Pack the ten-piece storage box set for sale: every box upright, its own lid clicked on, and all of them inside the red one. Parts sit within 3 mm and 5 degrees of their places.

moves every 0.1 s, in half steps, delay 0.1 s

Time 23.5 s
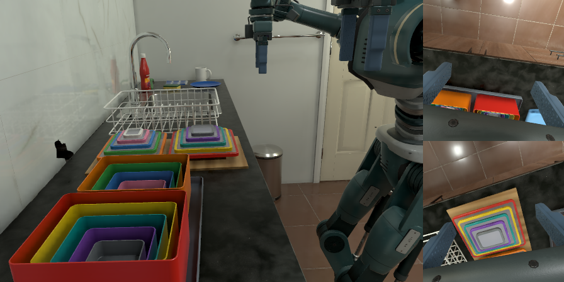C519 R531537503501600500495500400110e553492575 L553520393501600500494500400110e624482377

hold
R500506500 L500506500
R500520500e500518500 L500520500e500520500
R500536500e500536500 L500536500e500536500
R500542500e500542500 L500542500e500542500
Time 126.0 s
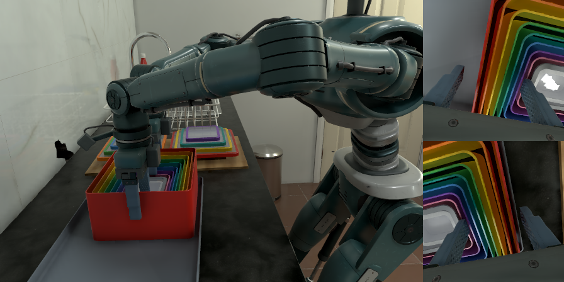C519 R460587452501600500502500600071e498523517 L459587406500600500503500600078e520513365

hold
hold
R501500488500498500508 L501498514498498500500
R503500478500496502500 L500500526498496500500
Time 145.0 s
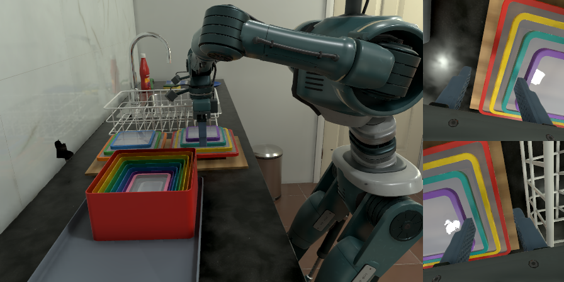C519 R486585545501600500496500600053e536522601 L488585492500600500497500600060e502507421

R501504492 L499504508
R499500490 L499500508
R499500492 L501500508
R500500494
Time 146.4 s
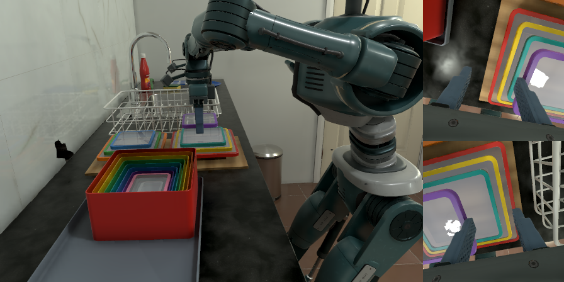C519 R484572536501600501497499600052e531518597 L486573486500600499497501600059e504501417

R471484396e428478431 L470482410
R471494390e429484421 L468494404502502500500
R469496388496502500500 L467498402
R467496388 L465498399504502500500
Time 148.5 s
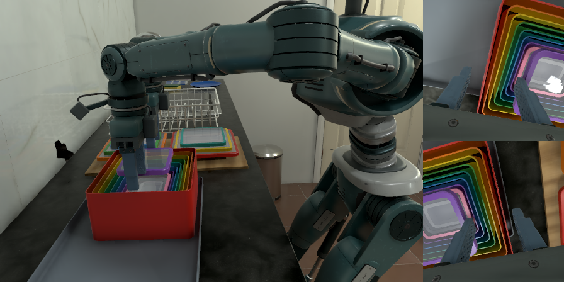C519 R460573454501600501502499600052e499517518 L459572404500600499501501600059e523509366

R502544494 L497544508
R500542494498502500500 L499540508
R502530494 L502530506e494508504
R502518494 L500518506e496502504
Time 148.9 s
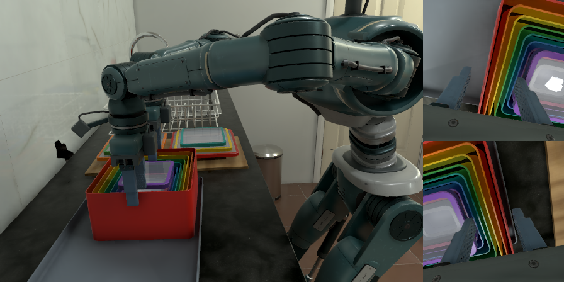C519 R460581454501600501503499600052e499521518 L459581404500600499503501600059e522512367

R500508494
L501502508
hold
hold
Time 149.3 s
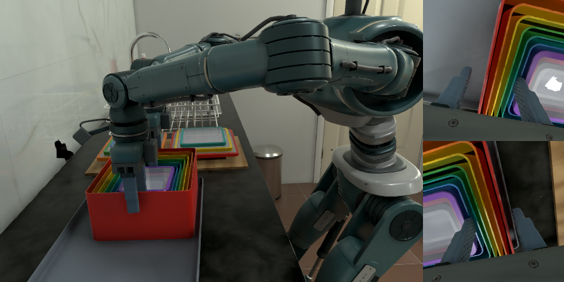C519 R460584454501600501504499600052e499523518 L459583404500600499503501600059e522513367

hold
R502498496
R502498498 L502500504
R500498500 L502500502
R498498502 L502500500
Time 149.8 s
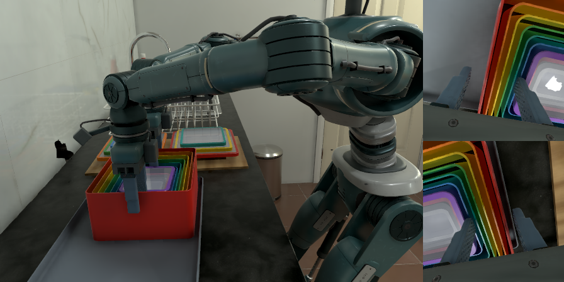C519 R460584455501600501503499600052e499523519 L459583404500600499503501600060e522513367

L500498498
R500500502 L500498498
hold
hold
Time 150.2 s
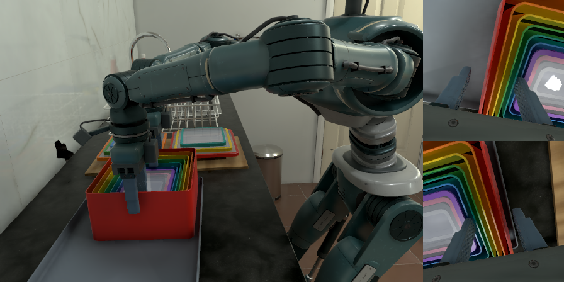C519 R460584455501600500504500600053e499522519 L459583404500600500504500600060e522513366

hold
R499498488500496500508 L501500514500498500500
R499500478500492502500 L502500526500496500500
R501506484 L503506520
R500510496 L502512506498498500500
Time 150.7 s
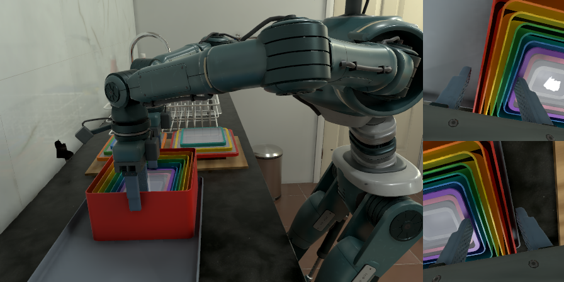C519 R460584453501600500501500600061e499523517 L459583407500600500502500600060e521513367

R500512500 L502514500
R500514500 L502514500
R500520500 L502520498
R500522500 L502524498500500498500
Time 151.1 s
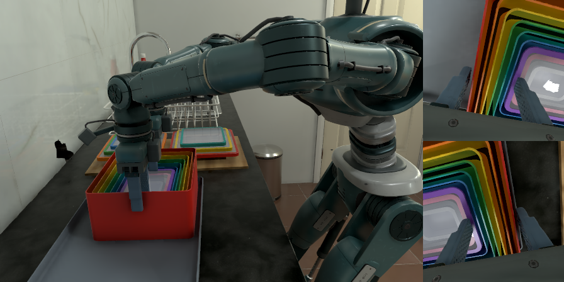C519 R460585452500600499500501600060e499524517 L459585408499600499501501600060e521513368

R500522500 L502524498
hold
hold
R500496498 L502498498
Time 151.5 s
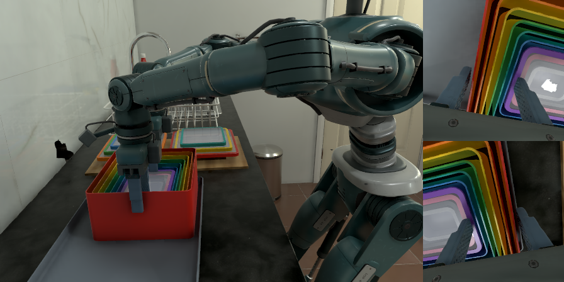C519 R460585452499600498500502600060e499524517 L459585408499600501501499600060e521514367

R502472500 L502474498
R500442502 L500444502
R500424506 L498424506
R495440518 L493438518
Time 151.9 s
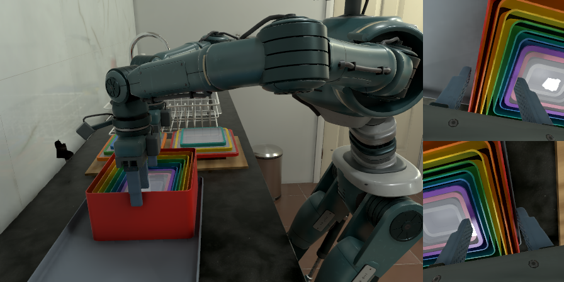C519 R460579452500600500500500600061e499520517 L459579408500600500501500600060e522511367

R484464533 L484462531
R474482554 L475482548e471486540
R467490574500498498500 L470492562500498500500e464488552
R460494588 L467496570
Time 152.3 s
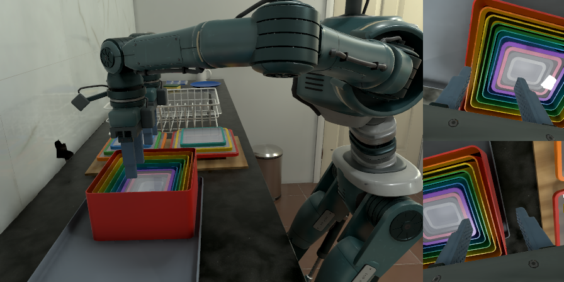C519 R456570461500600500500500600061e498515526 L455569416500600499501501600060e516506376

R458496591500498500500 L465496572500498500500
R458496593 L463496572
R458496595502498500500 L463496574500498500500
R458496595502496500500 L465498572
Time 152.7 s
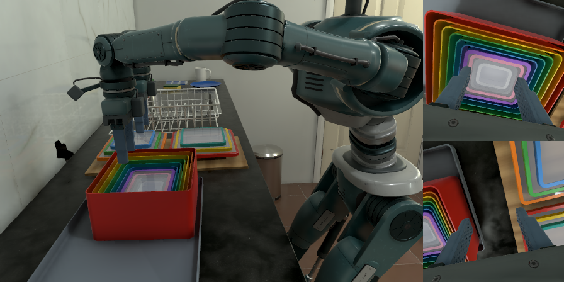C519 R448569479501600500499500600061e498515536 L449568430501600499500501600060e510507387

R458496593 L465498572500498502500
R458496591500498500500 L463496576502498502500
R462496588 L463496576
R469496572 L468496564500498500500
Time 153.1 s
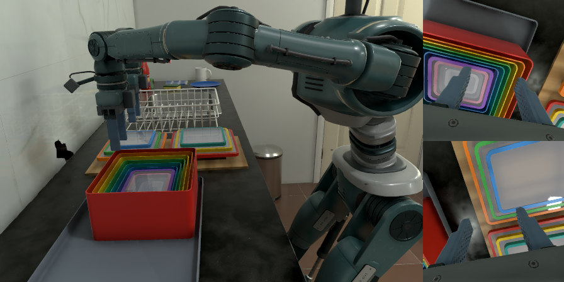C519 R438568500501600500496500600061e499516545 L441568446500600499498501600060e503509405

R479498549 L477498547
R488500523500498500500 L486498523500498502500
L496500506
hold
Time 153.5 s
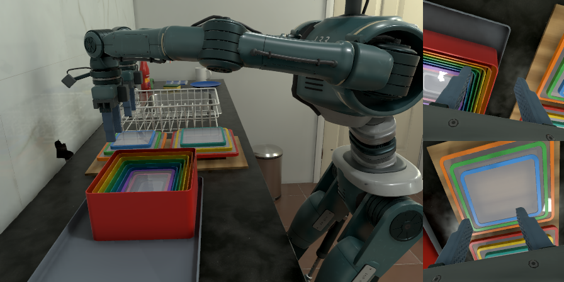C519 R433567511501600500496500600061e499516548 L435567457500600499497501600060e501512421

hold
R500500500
hold
B500498500
B500493500
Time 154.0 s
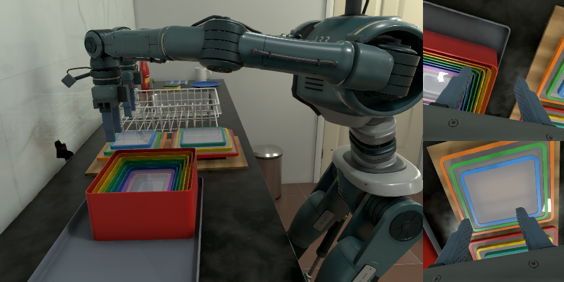C519 R433567511501600500495500600061e499516548 L435567457500600499497501600060e501512421

B500486500
B500480500
B500475500
B500470500
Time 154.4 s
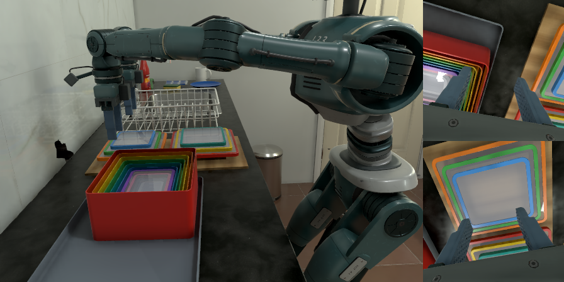C519 R433567517501600500495500600061e499516553 L435567462500600499497501600060e501512426

B500468500
B500467500
B500468501
B500471501
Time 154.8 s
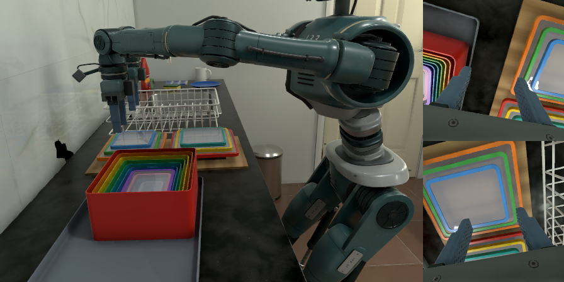C519 R433567531501600500495500600061e499516567 L435567476500600499497501600060e501512440

B500475500
B500480500
B500486500
B500493500
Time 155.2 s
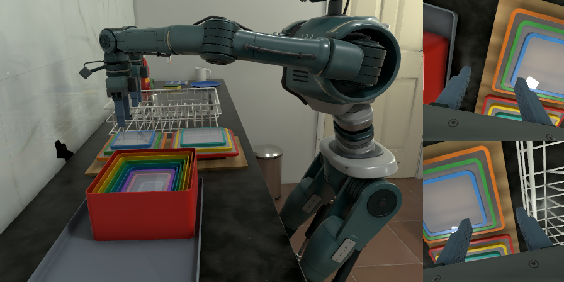C519 R432567542501600500495500600061e498516578 L435567488500600499497501600060e501512452

hold
hold
B500500500
hold
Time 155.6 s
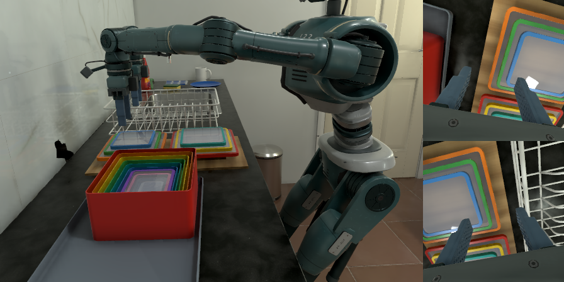C519 R432567543501600500495500600061e498516580 L434567489500600499496501600060e501512453

hold
hold
hold
R498520500500500500483 L498520500500500500491
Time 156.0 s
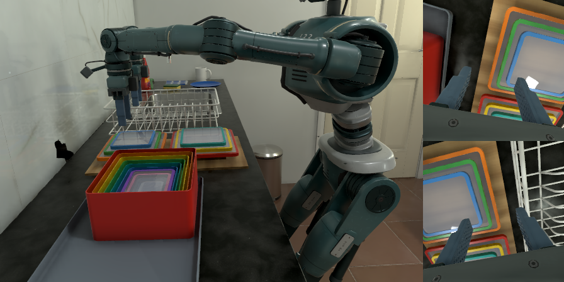C519 R432567544501600500495500600061e498516580 L434567489500600499497501600060e500512453

R494544500 L494542500
R494560500500502500500 L494558500
R498564500 L498564498
R500566500 L500566498
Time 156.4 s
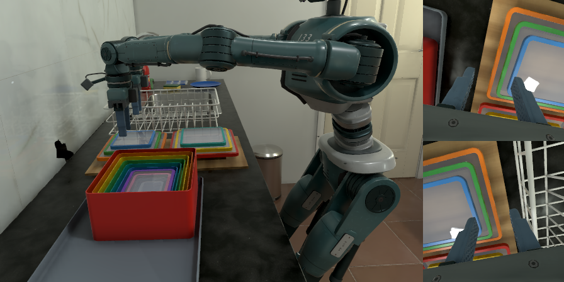C519 R432577544501600500496500600044e498520580 L434577489500600499497501600051e500516454

R500560500 L500560500
R500544500 L500544500
R500526500 L500526500
R500512496 L500512504
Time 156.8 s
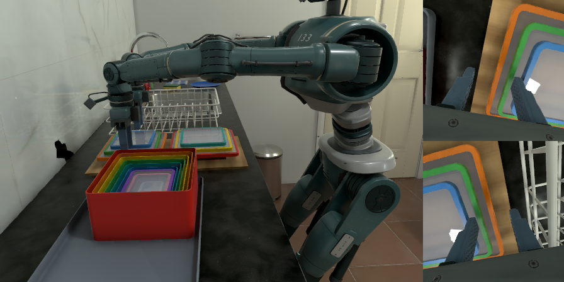C519 R432588544501600500496500600044e497526580 L434588489500600499497501600051e499523454

R499504492 L499502508
R499500492 L499500508
R501498492 L499500508
hold
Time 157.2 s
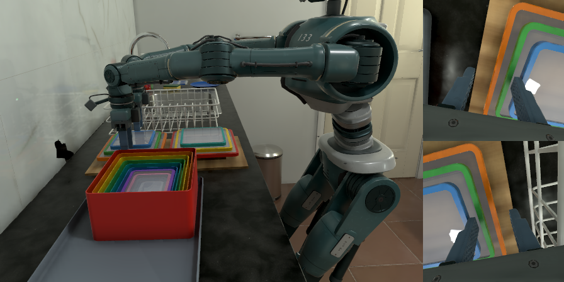C519 R432589543501600500496500600043e497527579 L434589490500600499496501600051e499524455

hold
hold
R501474492 L502476506
R503448490 L502448504
R509430479 L507428492
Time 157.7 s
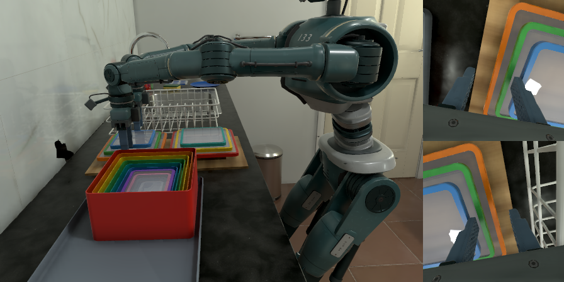C519 R431587543501600501496499600043e497526578 L434587490500600499496501600050e499523455

R517424463 L513424479
R524436443 L521438459502502498500
R531456428 L528456444
R538474412498500500500 L537474428
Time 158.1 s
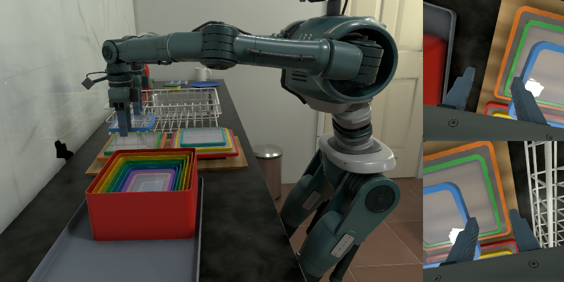C519 R434573537500600501497499600043e497519577 L436573484500600498497502600050e500514446

R545488401498502500500 L542488417504504500500
R549494395 L542494411
R549498395 L542498411
R547498395496502500500 L542498411502502498500e544488417
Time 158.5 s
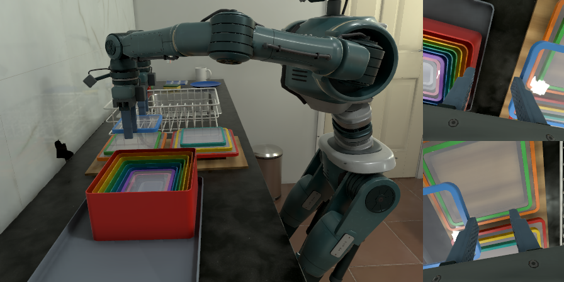C519 R443570518500600502498499600043e497517570 L444569465500600499499501600050e506509424

R547498395 L542498413502504498500
R547500395 L542498413
R547502401496500500500 L542500417
R537506420 L532504438502502498500
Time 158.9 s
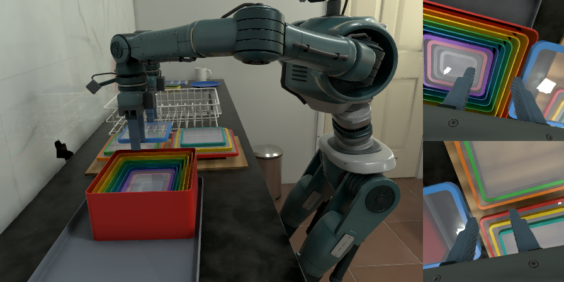C519 R453570497500600501500499600043e497516557 L453569444500600499500501600050e517508406

R526508444498500500500 L523508459
R514506467 L511506485502502500500
R505502482496500500500 L504502500
hold
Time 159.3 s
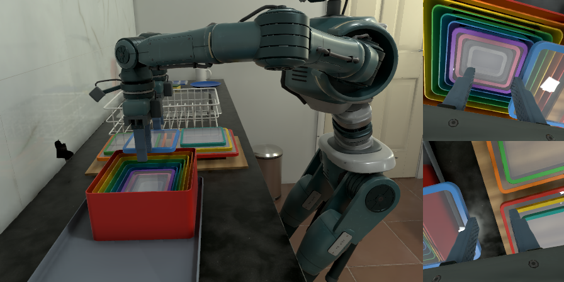C519 R459571486500600502501498600043e499517549 L458571433500600499501501600050e524509398

R503498492
hold
B500504500
B500510500
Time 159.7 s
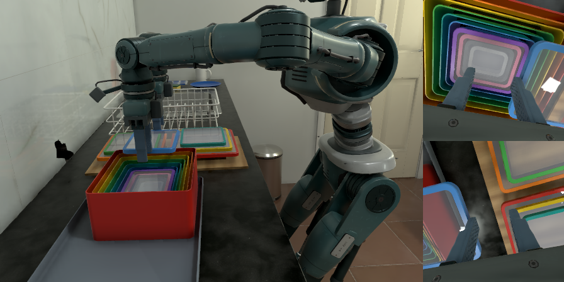C519 R459571485500600501501499600043e499517548 L458571433500600498501502600050e524509397

B500518500
B500524500
B500528500
B500531500
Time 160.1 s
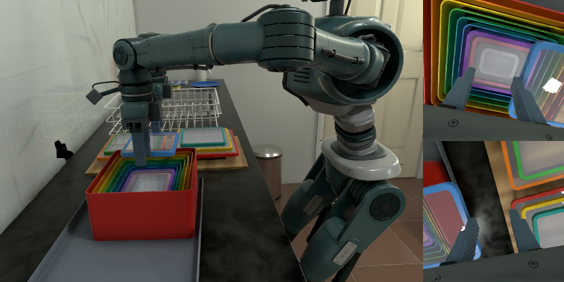C519 R459571479500600501501499600043e499517542 L458571426500600498501502600050e524509391

B500532499
B500531499
B500529500
B500525500
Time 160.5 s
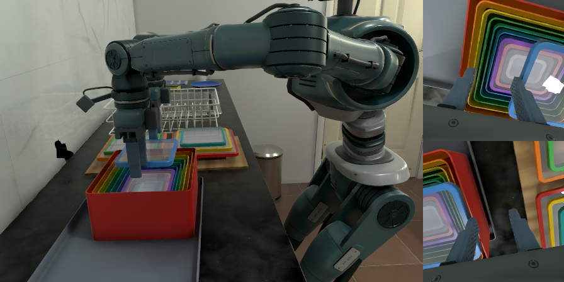C519 R459571465500600501501499600043e499517528 L458571412500600498501502600050e524509377

B500519500
B500512500
hold
hold
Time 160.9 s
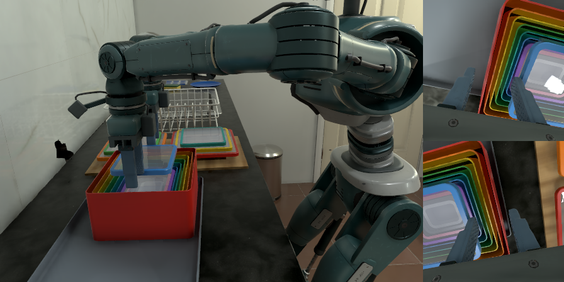C519 R459571456500600501501499600043e500517519 L459571403500600498501502600050e524509368

hold
hold
hold
hold
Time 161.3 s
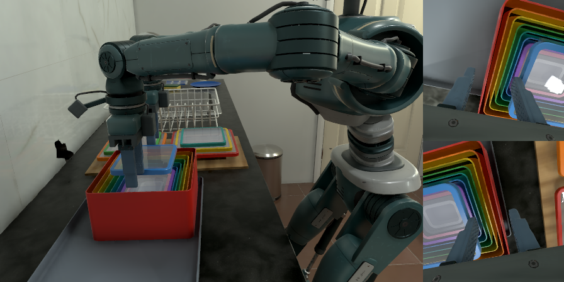C519 R459571456500600501501499600043e500517519 L459571403500600498501502600050e524509368

hold
hold
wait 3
R505520492 L501518508
R505540492 L504538506
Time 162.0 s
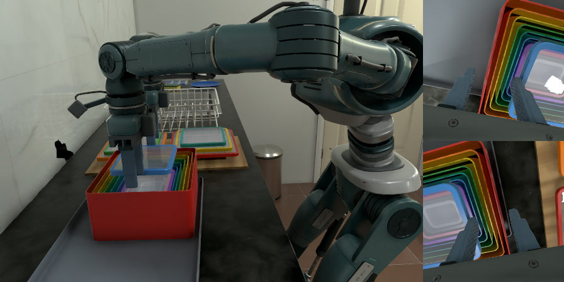C519 R459571456500600501501499600043e500517519 L459571403500600498501502600050e524509368

R503544492 L502544506
R502538494 L502538506
R502526494 L502526506
R502516494 L500516506
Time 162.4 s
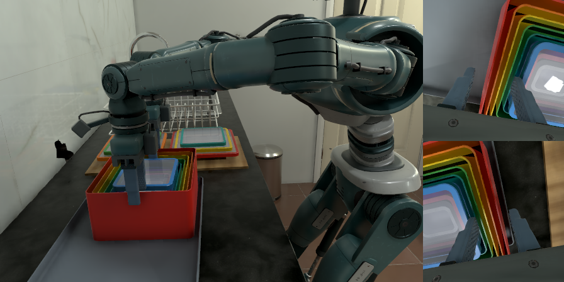C519 R460580456501600501501499600043e499521519 L459580403500600499501501600050e524513368

R502508494 L500508506
hold
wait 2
L502500506
R500500494 L502502506
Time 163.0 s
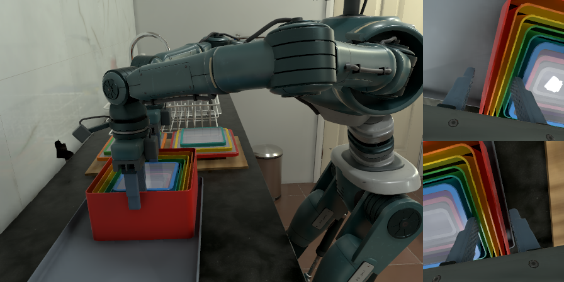C519 R460582456500600501501499600043e499523520 L459582403500600499501501600050e524514368

R500500496 L500502504
R502500498 L500500502
R502500502 L500498500
R500500502 L500498498
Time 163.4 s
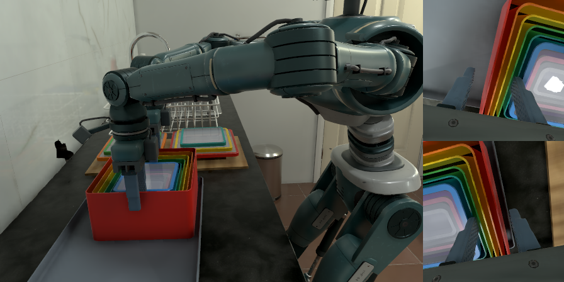C519 R460582456500600500501500600044e499523520 L459582403500600499501501600051e524514367

R498500502
hold
hold
hold
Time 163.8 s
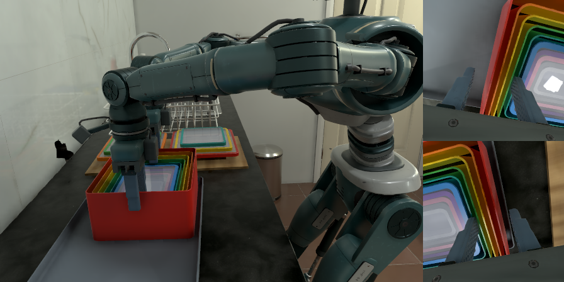C519 R460582456501600500501500600044e499523520 L459582403500600500501500600051e524514367

R501498490500500500508 L501500514
R503500480 L502500528
R503506484500498500500 L503506520
R500512496 L502512506500498500500
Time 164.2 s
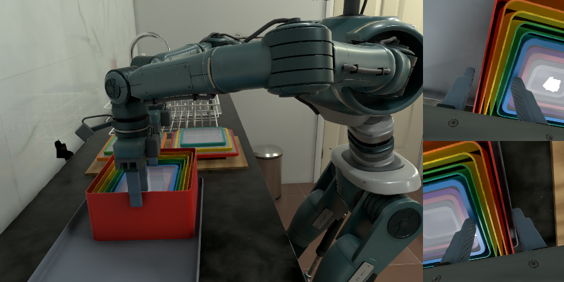C519 R460582453501600500500500600052e499523518 L459582406500600500502500600051e523514368

R500514500 L500516500
R500516500 L500516500
R502520498502500498500 L500522498
R502524498 L502526498498500498500
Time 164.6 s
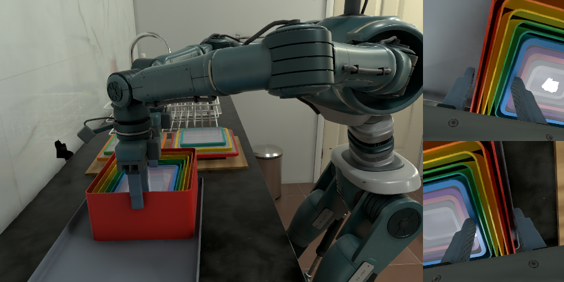C519 R460584453500600499500501600051e500524517 L460583407499600500501500600051e523514368

R502526498 L502526498
hold
hold
R500498500 L500506498
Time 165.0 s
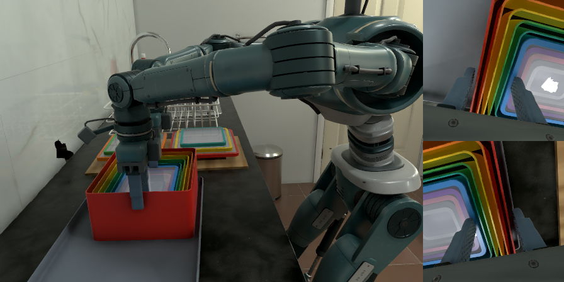C519 R460584453500600499500501600051e499524518 L460584407499600500501500600051e523515368

R500470500 L500486498
R502436500 L502458500
R504416504 L504434504
R507430516 L507442516e502470506
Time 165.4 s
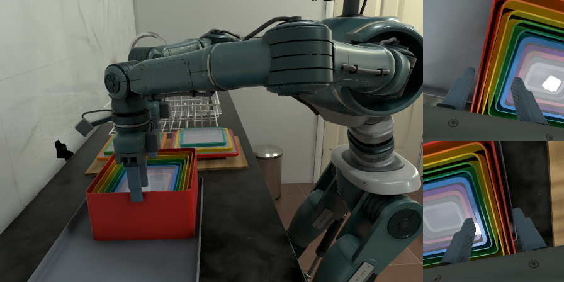C519 R460572454501600500500500600052e500518518 L460575407500600499501501600051e524512368

R508458533500500500500 L510462531e497474510
R514480557 L517480551
R521492578 L523492570
R526498592500498500500 L527498582500498500500
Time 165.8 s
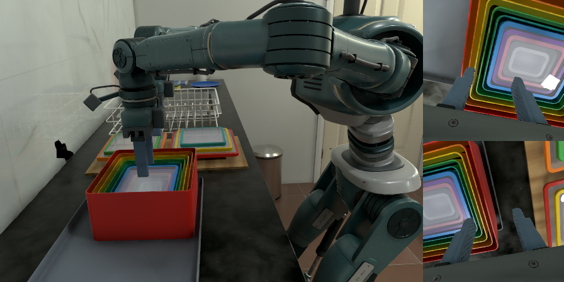C519 R463566463501600500500500600052e499514527 L463570415501600499501501600051e523508370

R529500600 L530500588
R529500602 L530500590
R529500604 L530500590
R529502606500498498500 L532502590502498500500e475484544
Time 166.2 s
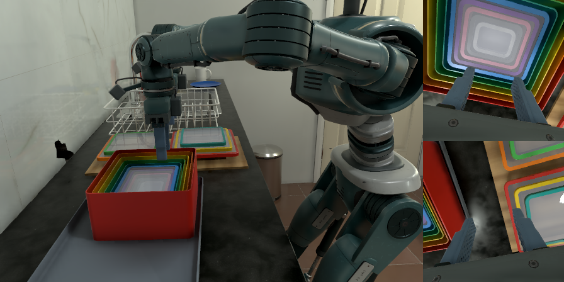C519 R469566485500600500499500600052e500513551 L469570435500600499500501600051e518506377

R529502606 L532502590
R529500604 L530500590500498500500
R529500604500498500500 L532500590
R529500604 L532500590
